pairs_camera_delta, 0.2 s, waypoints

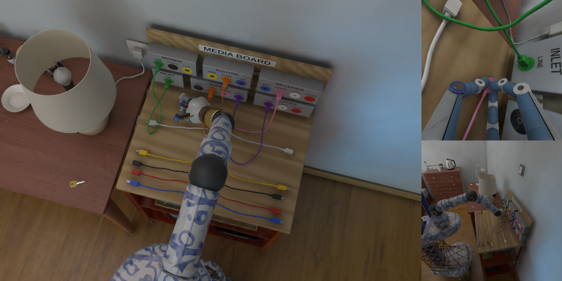R -95 -136 1584, -53 -34 78, 36 -92 -15, 5, tips 0 -13 146, 3 2 141, -11 10 145. Base. Camera 2248, 0 -33 -94

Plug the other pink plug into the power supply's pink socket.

position x=+0 y=+0 z=-1 rotation rx=+0.0 ry=-0.1 rz=+0.0 grip=-5 thumb thumb_x=+0 thumb_y=+8 thumb_z=-4 index index_x=-1 index_y=-1 index_z=+0 middle middle_x=+9 middle_y=-8 middle_z=-5
